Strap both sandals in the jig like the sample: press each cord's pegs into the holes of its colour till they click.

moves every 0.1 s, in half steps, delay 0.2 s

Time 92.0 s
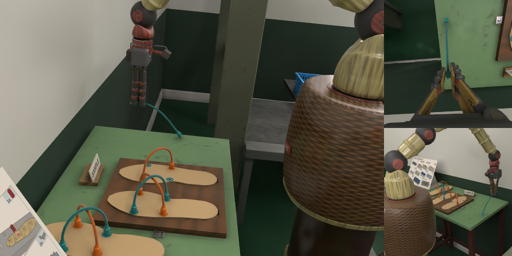C524 R467613558501600500490500400012e535467533

R515480467490534462500
R519496457490538465500
R522508441488542469500
R523514430487546472500
R524518424487548477500
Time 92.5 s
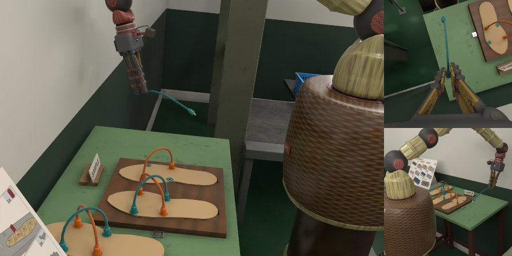C524 R469604553532594488466500406012e529477533

R524520422485548481500
R525520419483548483500
R523520417482548484500
R522520416479546483500
R522522416476544483500
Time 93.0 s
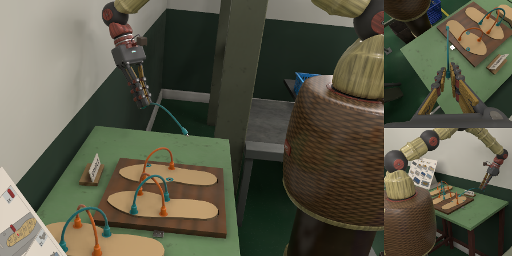C524 R474609535540584463432500427012e525485533

R520524417473542483500
R520526420469540484500
R520528425462538484500
R517530432458536485500
R516536443455530485500
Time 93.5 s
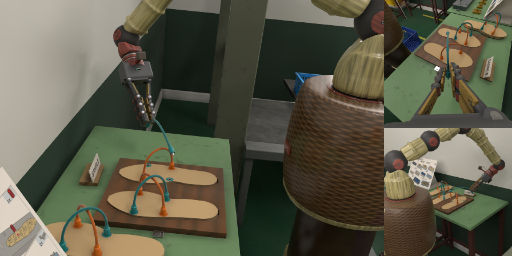C524 R479615515532568434410501457012e524491536

R512538452453526486500
R511544463454520491500
R509546473461516493500
R507538484473510496500
R505524491486504498500
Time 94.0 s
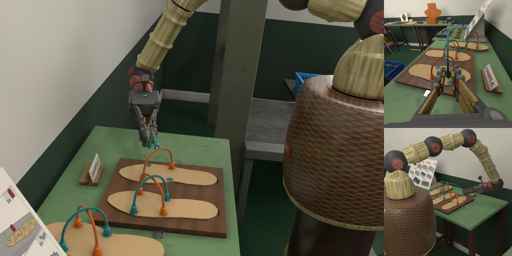C524 R481625501520534408402500479012e522512542

R503508497
R503502497
hold
hold
hold
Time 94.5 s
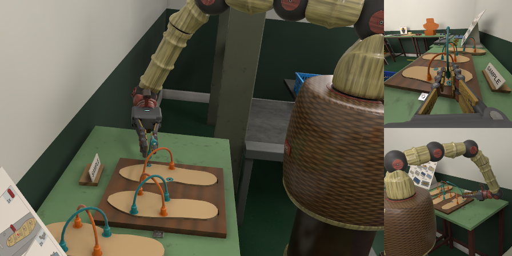C524 R482631499516522404401500483012e521525544

R502498499
R500502497
R501506494
R499508493
R499508496500502500500
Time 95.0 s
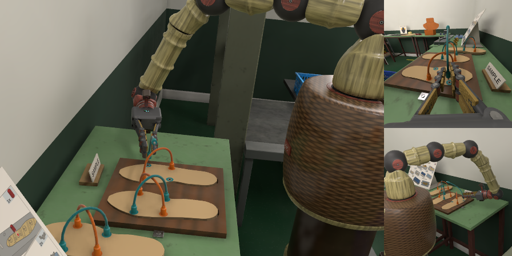C524 R482631499516522404401500483012e521526544

R500508497
R502508499
R503506497
R502506499
R502504499
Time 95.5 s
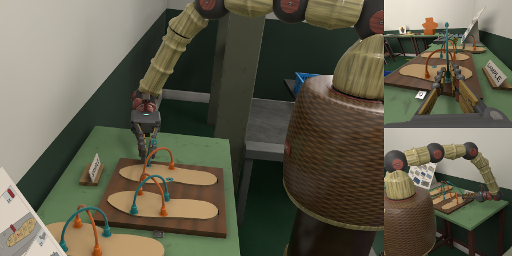C524 R481634499516522404401500484012e521529543

R501504502
R503504503
R501506504
R503508503
R504510502
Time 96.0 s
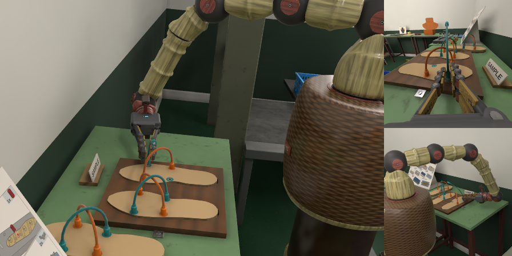C524 R481636499516521404401500484012e521531544

R506512501
R504514499
R506518498
R507518497
hold
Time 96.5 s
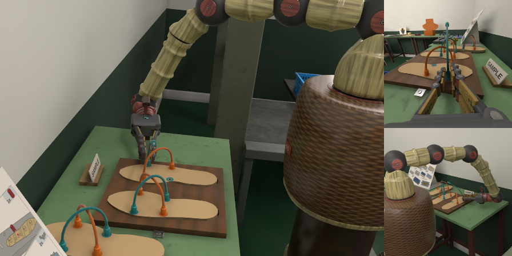C524 R481637499515520403401499484012e521533544

hold
hold
hold
hold
hold
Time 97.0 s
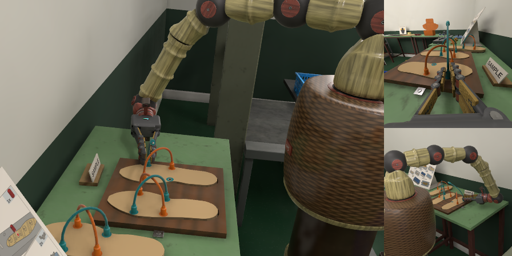C524 R481637499515520403401499484012e521534544

hold
hold
hold
hold
hold
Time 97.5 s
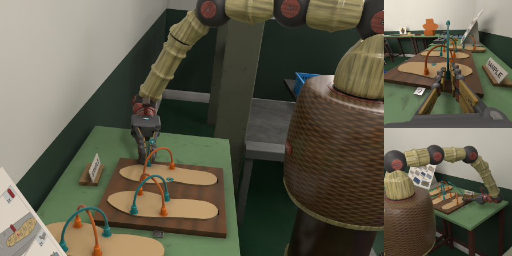C524 R481637499515520403401499484012e521534544

hold
hold
hold
hold
R503504497
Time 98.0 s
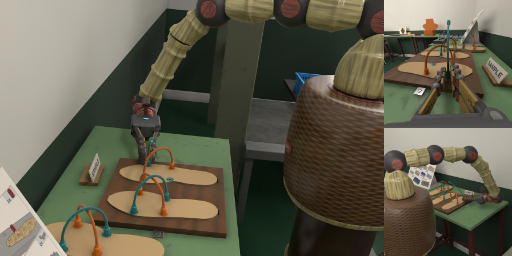C524 R481637499515520403401499484012e521534544

R502496499506500498514
R500494497
hold
hold
hold
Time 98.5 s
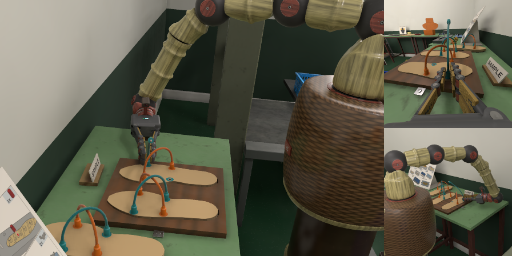C524 R481637499516521403401500484012e521533544

hold
hold
hold
R504496499500500500530
R503486497
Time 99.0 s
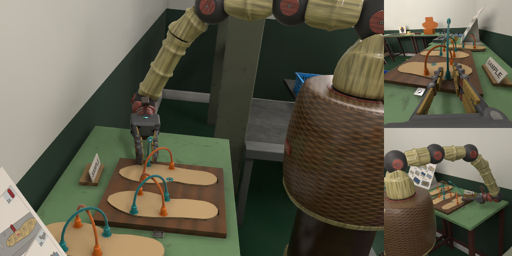C524 R481637499516522404401500484026e521532544

R503470497
R500446497494500499500
R501428494489502499500
R500422484482502497500
R502422473476502496500
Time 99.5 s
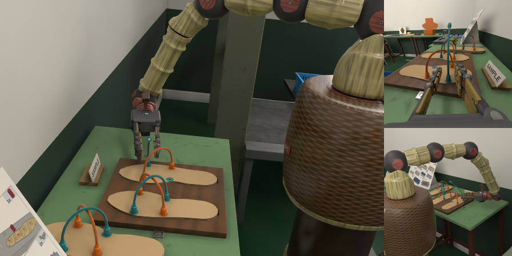C524 R481632499515520403401500484039e521527544

R503430459471502495500
R507438451468502495500
R514454448468500495500
R518466452469502497500
R515480467478502498500
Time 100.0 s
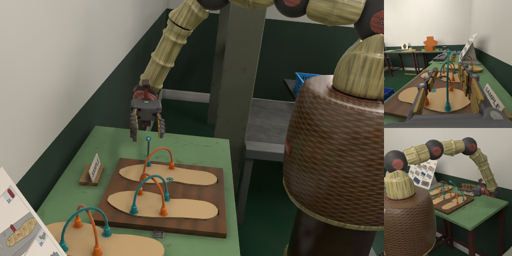C524 R481614492513500401401500487056e520522541

R509490485
hold
R503496497
hold
hold
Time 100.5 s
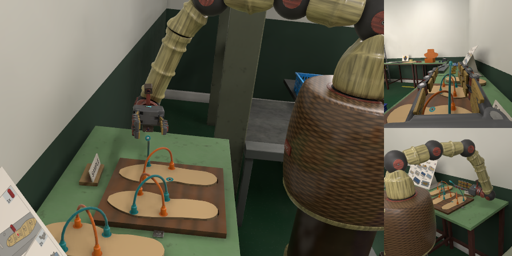C524 R483609485512485402401500487056e519525537

hold
hold
R503498497
hold
hold
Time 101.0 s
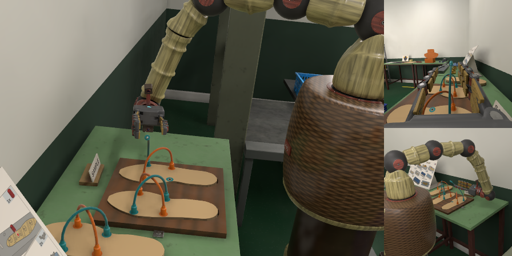C524 R483609485512485402401500487056e519525537

hold
R501496492500502500472
R501494482500506500500
R498492466502510499500
R496490454503512500500
R499490447503510500500
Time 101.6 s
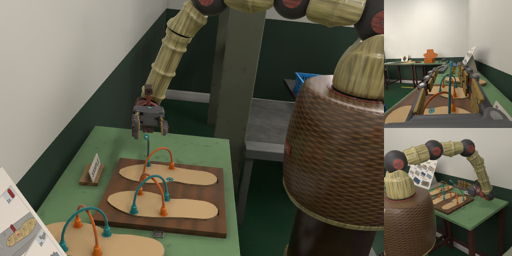C524 R483609483511485402401500489056e519524536

R501494448501508502500
R503496459
R503496472
R503496488
hold
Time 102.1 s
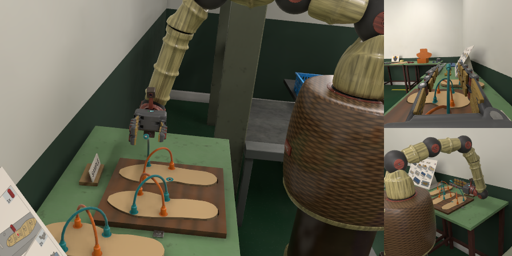C524 R482608472503486401400500497052e517520530

R503498500
hold
hold
hold
hold
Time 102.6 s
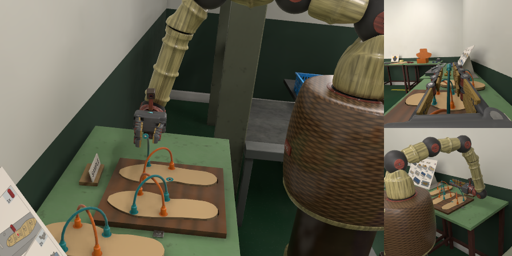C524 R483608470503486401400500497028e517519528

hold
hold
R501496502
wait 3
R500492500500500500496
R497490503500500500472
hold
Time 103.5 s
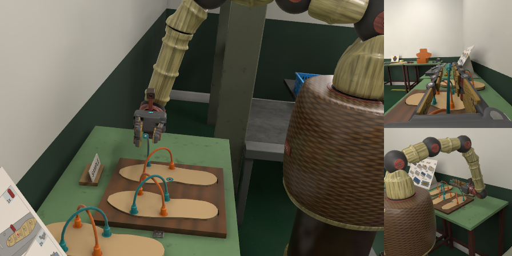C524 R482608470503486401400500497028e517519528

hold
R502496499
hold
hold
hold
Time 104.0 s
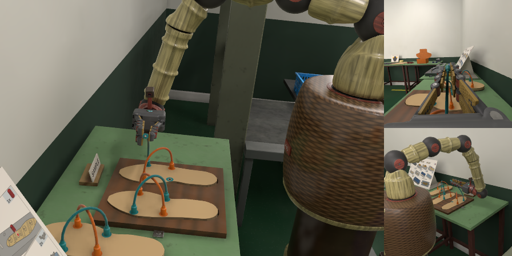C524 R482607471503486401400500497013e517519529

hold
hold
hold
R503498500507498499500
R505500503516494500500
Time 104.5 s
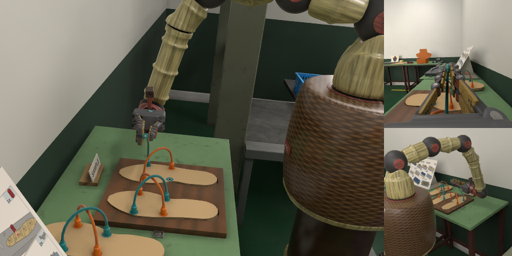C524 R482607471503486401400500497012e517519529

R508502507528488503500
R512506508539484504500
R513508510549482507500
R513510510554480510500
R513510510556478512500
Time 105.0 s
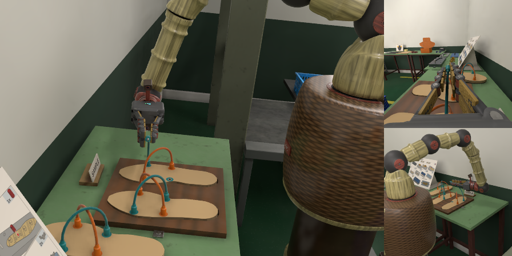C524 R483609472511507401401500489012e518510529

R513510507556478512500
R515512506555480515500
R515512506554480516500
R517512505553478519500
R517512505553478519500
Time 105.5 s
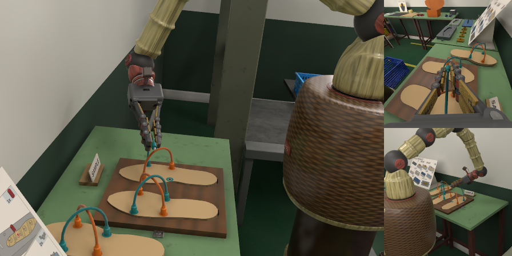C524 R486613474524553418404500471012e522487521

R518514506552480523500
R518514506550480524500
R519514505550480524500
R519516505550480527500
R522520505548478528500
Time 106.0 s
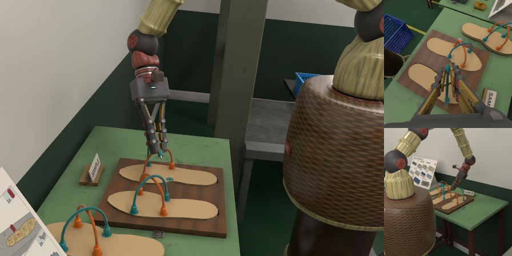C524 R490617476523586454411500455012e529469506

R523520507547480529500
R521518507540482527500
R518518506533484525500
R518518506530486522500
R516516507525490518500
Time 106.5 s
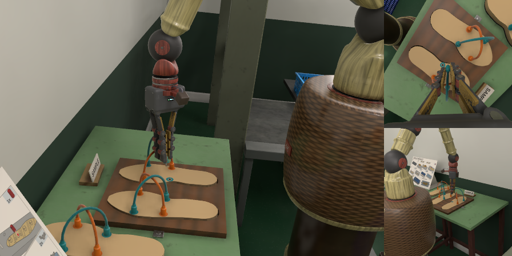C524 R495622477505600493420500440012e537459489

R515514506520492515500
R513516507516492513500e498514468
R511514507516492513500e498518468
R511514504514494514500
R511512504514494514500
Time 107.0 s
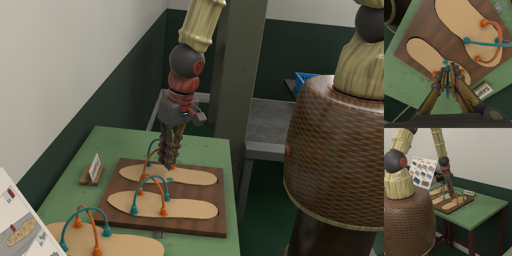C524 R498626478491599511426500433012e540459479

R508506504510496512500
R507502505505498506500
hold
R501498504
hold
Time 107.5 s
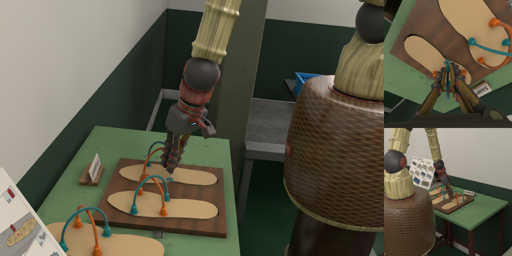C524 R500629478482597519428500430012e544462475

hold
R504498502
R503504503503500500500
R501508504
R502510506503500500500
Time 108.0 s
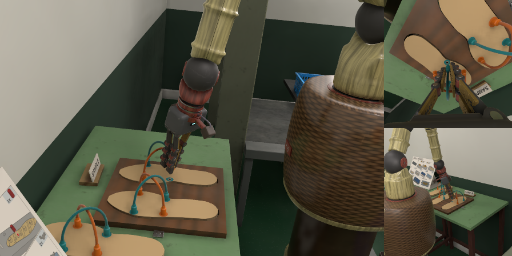C524 R499629478482597519428500430012e544462475

R501508504503500500500
R504508505
R503508503502500499500
R503508503
R503508503
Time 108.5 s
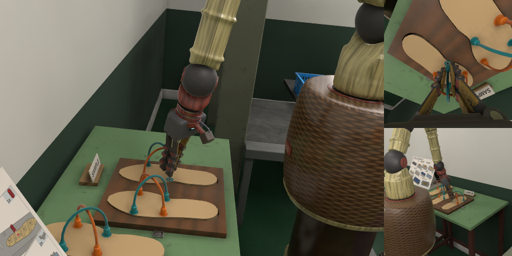C524 R499632479483596521428502430012e542465473

R503508503
R503506503
R503508503
R503510503
R504512505
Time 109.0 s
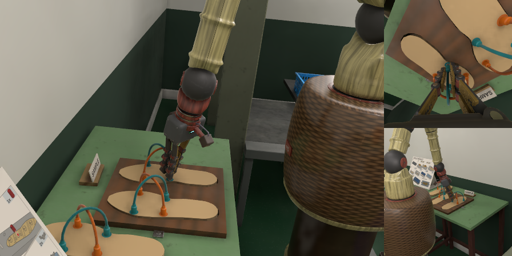C524 R499634479483596522428503430012e541467473

R505514503
R507516505
R507518505
R508516507
hold
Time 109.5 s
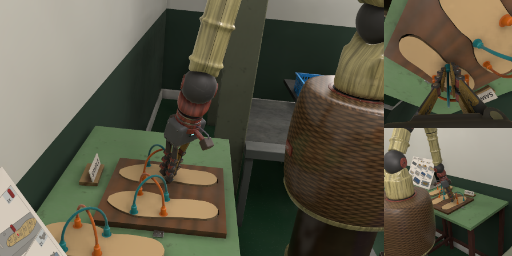C524 R500636479483596522428503430011e541469473

R508518507
hold
hold
R504508505
R503498503502500499514
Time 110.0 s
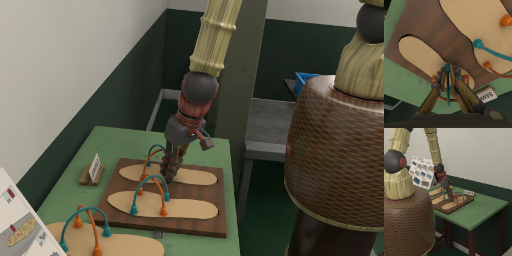C524 R500636479482596522428502430011e541469473

R503496503
hold
R503496503
hold
hold
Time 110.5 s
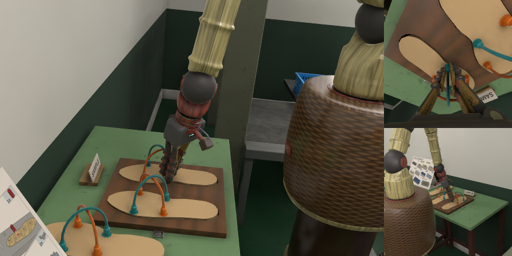C524 R499636479483596522428503430016e541469473

R503496500500500500540
R503484500499500498540
R504468502496500498540
R504440502492500493540
R507420499488500489536
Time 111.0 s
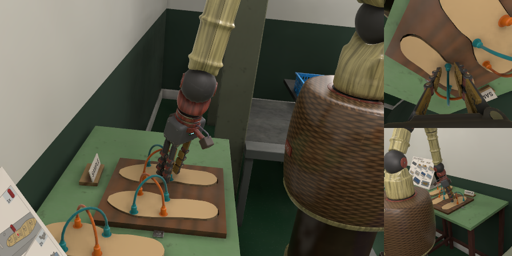C524 R499634479483596522428503430040e541468473

R509408495486500486500
R513410494485500484500
R515410493486500483500
R512406493483500483500
R509412492485500484500
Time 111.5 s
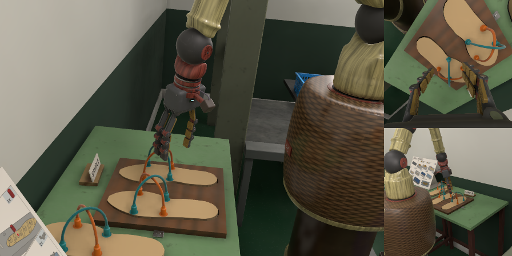C524 R501614478492599512429503430080e546451479

R505434496488500489500
R504460499494500492500
hold
hold
R501498502
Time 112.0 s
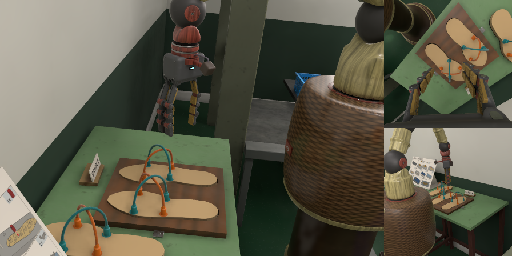C524 R502598476502600503429503430080e555440485

hold
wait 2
R503496503
R501496504
hold
R503498503
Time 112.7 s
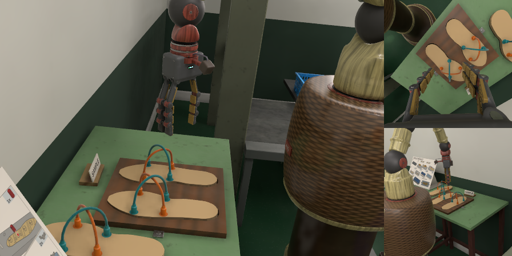C524 R502598476502600503429503430080e555440486

hold
hold
hold
hold
hold
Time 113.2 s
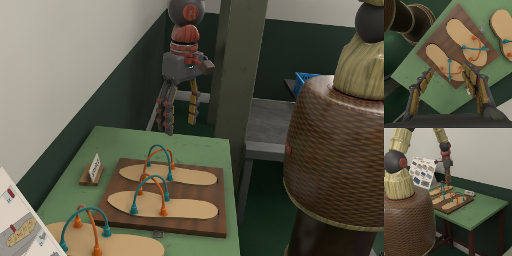C524 R502599477502600503429503430080e555440486

hold
hold
hold
hold
hold
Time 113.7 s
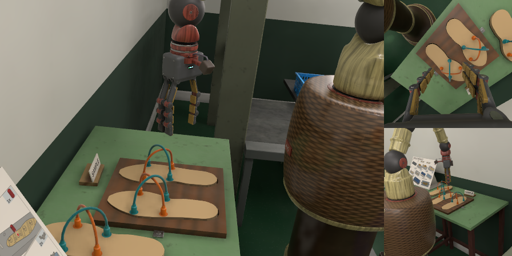C524 R502598477502600503429503430080e555440486

done
